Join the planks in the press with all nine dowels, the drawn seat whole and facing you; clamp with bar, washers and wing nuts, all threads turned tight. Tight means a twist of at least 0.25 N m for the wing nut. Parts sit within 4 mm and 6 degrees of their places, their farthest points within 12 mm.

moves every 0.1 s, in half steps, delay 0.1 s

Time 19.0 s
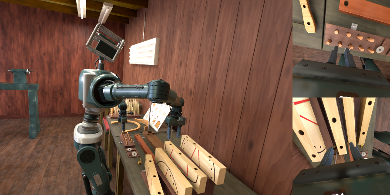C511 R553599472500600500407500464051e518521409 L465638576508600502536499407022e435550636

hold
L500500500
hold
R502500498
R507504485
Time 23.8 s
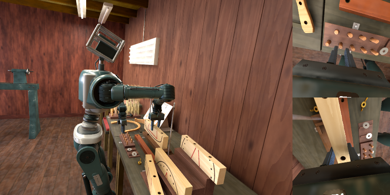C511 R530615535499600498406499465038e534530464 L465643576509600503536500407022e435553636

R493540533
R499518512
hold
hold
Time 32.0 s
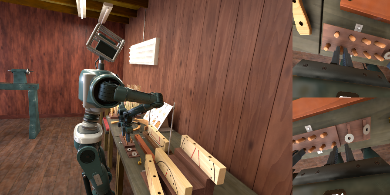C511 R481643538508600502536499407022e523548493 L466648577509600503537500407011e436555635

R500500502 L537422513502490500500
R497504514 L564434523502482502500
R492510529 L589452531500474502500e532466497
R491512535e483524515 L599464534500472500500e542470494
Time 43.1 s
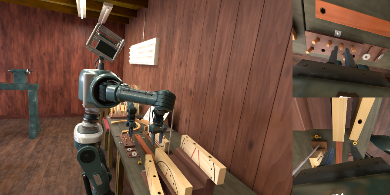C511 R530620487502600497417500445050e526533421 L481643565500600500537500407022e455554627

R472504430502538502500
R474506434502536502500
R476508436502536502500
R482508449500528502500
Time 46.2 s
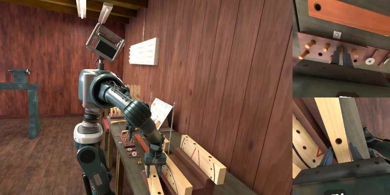C511 R525644440500600498401500486050e499540390 L481651565500600500537500407011e456558625

R500500500502500500460
R500500500500500500460
R500500500500500500461
hold
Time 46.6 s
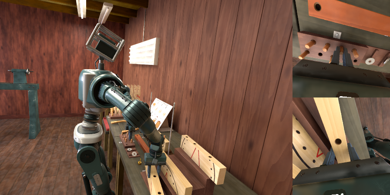C511 R525644440500600499401500485038e498540390 L481651565500600500537500407011e456558625

R500500500500500500500
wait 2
R495480512 L500484500
R488458525 L502462502
R481432540 L512434503e503456514
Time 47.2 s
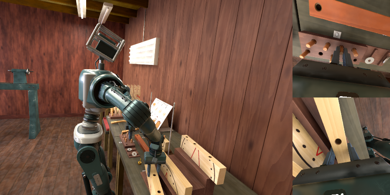C511 R524641442500600499401499486038e498540390 L481648565500600500536500407011e456558625

R474412548 L528420504
R471406555 L555430505
R469408555 L577448507
R471408559500498500500 L591458508
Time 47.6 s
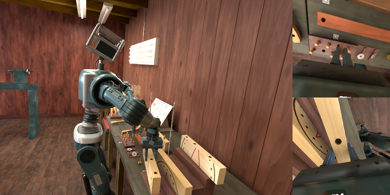C511 R519624452500600499401500486038e496538388 L490634566500600500537500407011e457549627

R479412560 L595462510
R508434570500492500500e564484547 L595464510
R539462581500486502500e584482567 L595464510
R563484585500482502500e587488581 L595462510
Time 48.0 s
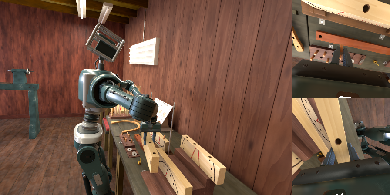C511 R518608466500600498402500482038e503535393 L509625568499600500537500407011e464544623

R573494584500482500500e575490580 L595464510
R575496582502482498500 L593462510
R571498578502484498500 L585466509
R555498562502486500500 L565474507
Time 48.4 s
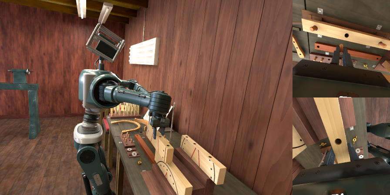C511 R532607482499600498404499471038e520533411 L527618569499600500537500407011e472541616

R540498543500490500500 L545482504
R520498520 L522490502
hold
R500496500 L500500500
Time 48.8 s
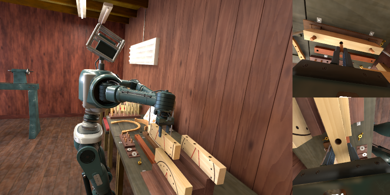C511 R541607492499600498407499464038e526533421 L538614570500600500537500407011e477540611

hold
L498502500
L496516498
L494530497
L494534497
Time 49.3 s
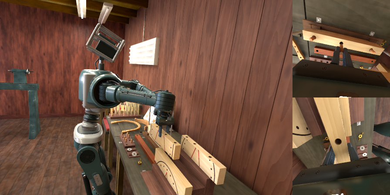C511 R541607492499600498407499464038e526533421 L537615570500600500537500407011e477541611

L496530498
L500524500
L500520500
L498518500
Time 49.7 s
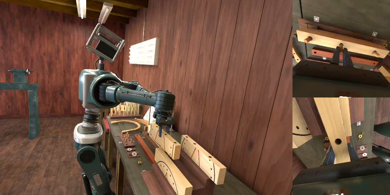C511 R541607492499600498407499464038e526533421 L537622570500600500537500407011e477544610

L498516500
hold
hold
hold
L498518500
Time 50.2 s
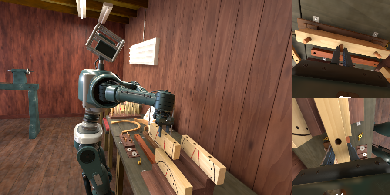C511 R540607492500600498407499464038e526533421 L537623570500600500537500407011e477545609

L498522502500500500510
L498520502500500500507
hold
hold
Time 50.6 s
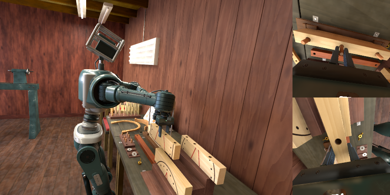C511 R541607492499600498407499464038e526534421 L536626570500600500537500407020e477546609

L498492498
L500466498
L504442500
L502450500
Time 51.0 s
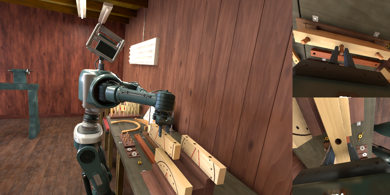C511 R541607492499600498407499464038e526533421 L536623570500600500537500407018e477545610

L500480500
L500496500
hold
hold
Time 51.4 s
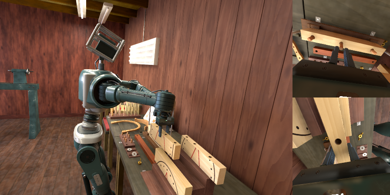C511 R541607492499600498407499464038e526533421 L537617570500600500537500407018e477542611

L498500500500500500482
hold
L500500500
hold
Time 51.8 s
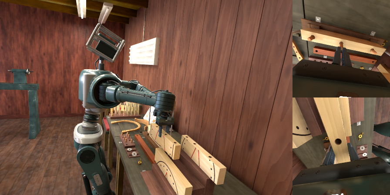C511 R541607492499600498407499464038e526533421 L537617570500600500537500407001e477542611

hold
hold
L498510500
L496526500
L496536502
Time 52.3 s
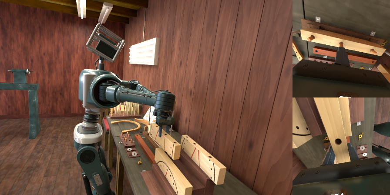C511 R541607492499600498407499464038e526533421 L537617570500600500537500407000e477542611

L496542502
L494554503
R504500502500500500500 L492560503
L490558505
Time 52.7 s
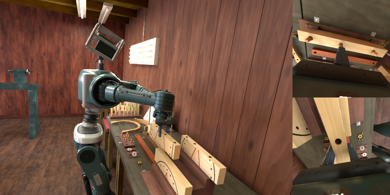C511 R540607491500600498407499464038e526533421 L537621569501600500537499407000e477544610

L490560505
L492548505
hold
hold
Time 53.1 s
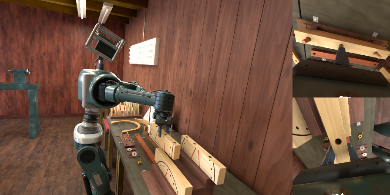C511 R540607491500600499407500464038e526534421 L537623570502600500537499407000e477546610

hold
L496516502
L498490502500500504522
L490480503e497478508
L474476504
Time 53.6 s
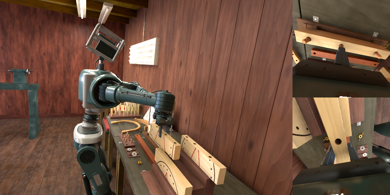C511 R541607492500600498407499464038e526534421 L537623570500600500536500407000e477545610

L444496507
R498498504 L423518513
R494498521 L411530518
R488498543 L407532520
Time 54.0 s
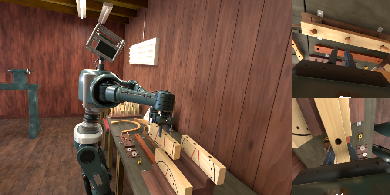C511 R541607492500600498407499464038e526533421 L526622571500600500537500407022e472542617

R482496570 L408534522
R478498592 L408538524
R477498602e526502598 L410538526
R477498604e521498601 L412536526
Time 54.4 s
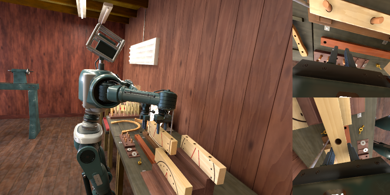C511 R538607506500600498407499464038e531534434 L507630576500600500537500407022e460544626

R481496604e513500601 L410534526
R483496606 L410534526500500500500
R483496608 L412534526
R485498606 L418534523
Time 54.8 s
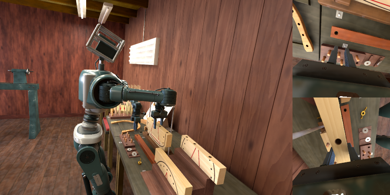C511 R534607528500600498407500464038e534535456 L488637582500600500537500407022e446547633

R487498604 L437526517e455504512
R488498597 L457516512e470500507
R491498577 L478508506e486498503
R494500553
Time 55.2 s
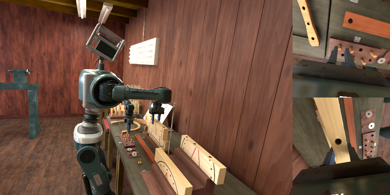C511 R531607550500600498407500464038e531537477 L474643586500600500537500407022e436548636

R500498526 L500500500
R501498508
hold
R500496498500500502500
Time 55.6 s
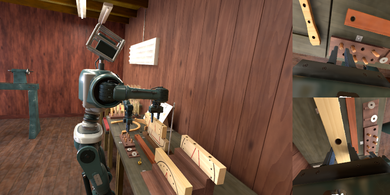C511 R530607558501600498407500464038e528538484 L473643586500600500537500407022e435548637

hold
hold
R519500512
R538502525
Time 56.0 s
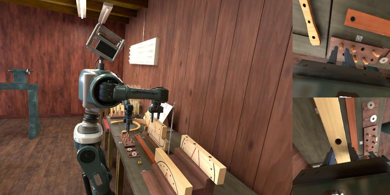C511 R530607557500600499407499464038e528538484 L473643586500600500537500407022e435548637

R547504530
R543506528
R528512518
R509518507502500498500
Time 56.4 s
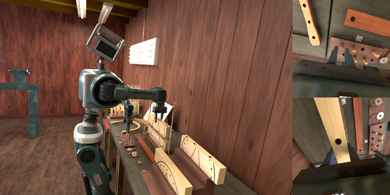C511 R539608563499600498407499464038e525540491 L473643586500600500537500407022e435548637

R500522500
R498524496
R500528498
R502536498
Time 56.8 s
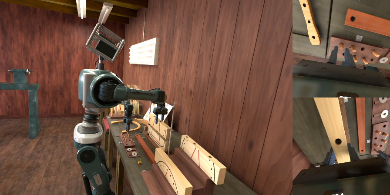C511 R540611563500600499407499464038e524542492 L473643586500600501537500407022e435548636

R502548498
R502546498
R502538496
R502532496
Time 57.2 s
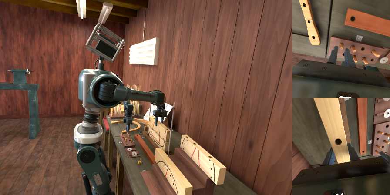C511 R539617564500600500407500464038e524545492 L473643586500600500537500407022e435548636

R502532496
R502532496498500500500
hold
hold
R502516498
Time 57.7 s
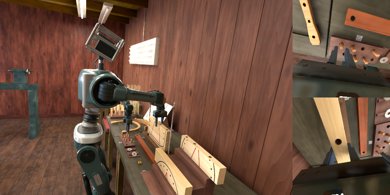C511 R539617564500600500407500464038e524545493 L473643586500600501537500407022e435548636

R502504498498500500512
R500502500
hold
R498500498
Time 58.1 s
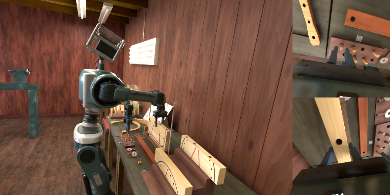C511 R540617564500600499407500464047e524545492 L473643586500600500537500407022e435548637

R500496498 L500502500
R502480500 L502516500
R500462500 L502532498
R498452496500498500500 L500538498
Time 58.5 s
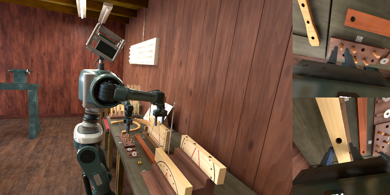C511 R540614564500600499407500464050e524544492 L474645586500600501537500407022e435549636

R495454488500494500500 L500534498498500500478
R485470469500482500500 L500520500
R476488450500470500500
R471496438500464500500
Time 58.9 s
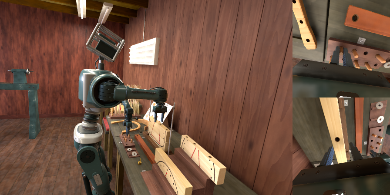C511 R537607559500600499410500456050e527539488 L474651586500600500537500407012e437552635

R468500436500462500500
R467506443500462500500
R465512447500462502500
R464516455498464502500
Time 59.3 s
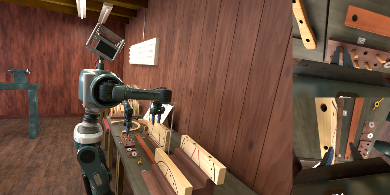C511 R532607548501600499424500436050e532537474 L474651586500600500537500407011e437552635

R462524459498464500500
R459530465500464500500
R459536471500464500500
R458540478500462502500
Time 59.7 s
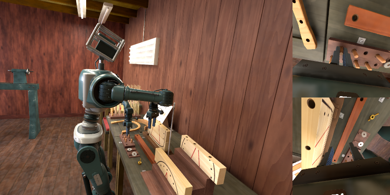C511 R522612539500600499446499416050e533538467 L474651586500600500537500407011e437552635

R456544482500462502500
R456546484500464500500
R457544486500464500472
R455544490500462500500
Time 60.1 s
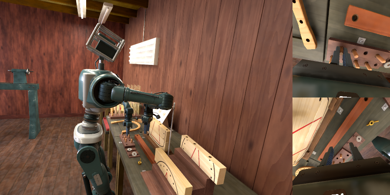C511 R513622535500600499471499404050e533543466 L474651586500600500537500407011e437552635

R454544500500464500500
R451544514500464500500
R450542526500464500500
R451540532500462500500
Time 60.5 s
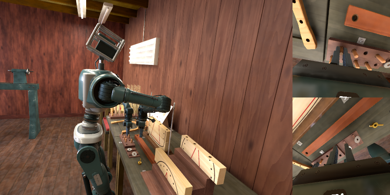C511 R504631536500600499498499400022e531548471 L474651586500600500537500407011e437552635

R451540536502462502500
R451540536502464502500
R455538534500466500500
R466528527500474500500
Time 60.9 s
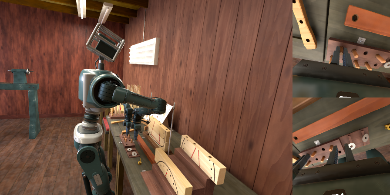C511 R493640543500600499525499403022e527554482 L474651586500600500537500407011e437552635

R475520518502482500500
R487510509
R496504502500498500500
R500500500
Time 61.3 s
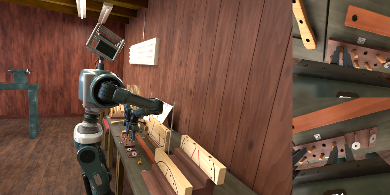C511 R489644547500600499536499407022e523557488 L474651586500600500537500407011e437552635

hold
L500498500
L500480500
L502458502
L510434501
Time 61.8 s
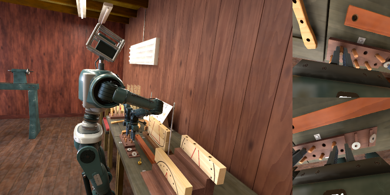C511 R489644547500600499536499407022e523557488 L474650586500600500537500407011e437551635

L522418502
L546418502
R500500502 L566426502e532460497
R495504514 L576430501
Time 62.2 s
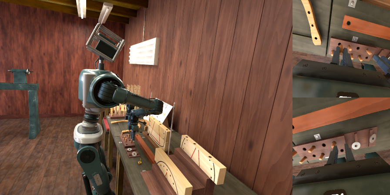C511 R489644547500600499536499407022e523557488 L478634586500600500537499407011e435544637

R490508527 L578432501502500500500
R489510531 L576432500
R490512529 L574430498
R495520516 L576430500
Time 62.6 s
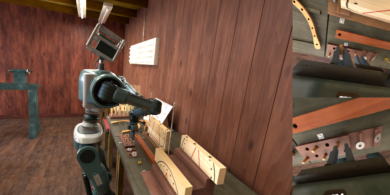C511 R488645551500600499536499407022e520559492 L493620586500600500537500407011e444537635

R499528506 L578432501
R500530500 L583438505
R498528500500500500478 L585442507
R500518500 L585446511
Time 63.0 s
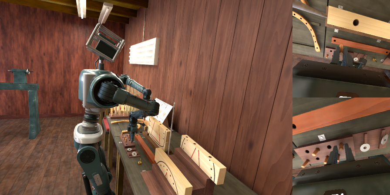C511 R487650553500600499536499407022e518562494 L511604586500600500537500407011e453531631

L581452511
L565464510
L545478506
L522490504
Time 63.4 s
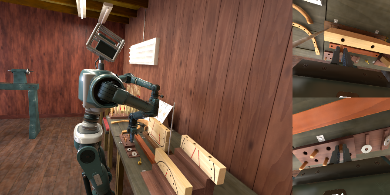C511 R487652554500600499536499407011e517563494 L527594588500600500537500407011e462528625

hold
hold
hold
hold
R500482500 L498516500e500500500
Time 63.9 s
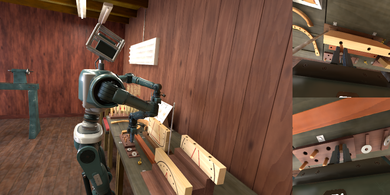C511 R487652553500600499536499407011e517563494 L530592588500600500536500407011e464528624

R502458500 L494532499e500504500
R512432497500504500500 L496536498e502514500
R523418492500510500500 L498532500e502516500
R547420484500518500500 L500524500
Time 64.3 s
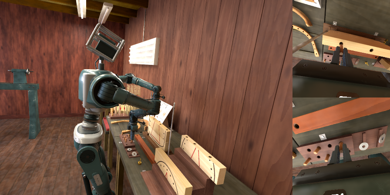C511 R487647553500600499536499407011e520559493 L529597588500600500536500407011e464529624

R568434474498526500500 L500520500
R580440469498532500500 L500516500
R579442467500534500500 L500516500
R577442465500534500500
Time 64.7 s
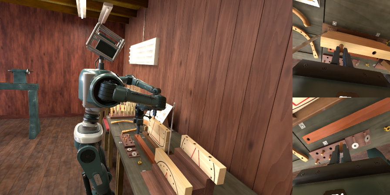C511 R500629548500600499518499402011e527549484 L529602588500600500537500407011e465531623

R575442463498534500500
R579440463498534500500
R577440463500534500500
R579444467500534500500
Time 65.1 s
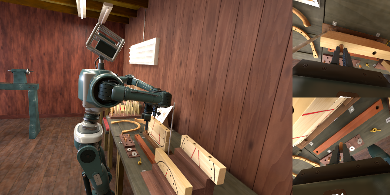C511 R516616540500600499493499400011e532540470 L529602588501600500537500407011e465531623

R582446469498534498500
R586448473498534498500
R588450478500534500500
R589454482500534500500
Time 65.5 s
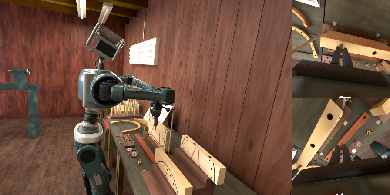C511 R533604533500600499468499405011e534534460 L529602588501600500537500407011e465531623

R585460487500532500500
R570468492500524498500
R548480494498516498500
R524490498498508500500
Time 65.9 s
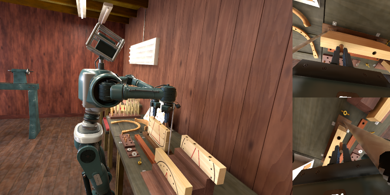C511 R550595530500600499448499415011e534531458 L529602588501600500537500407011e465531623

hold
hold
hold
hold
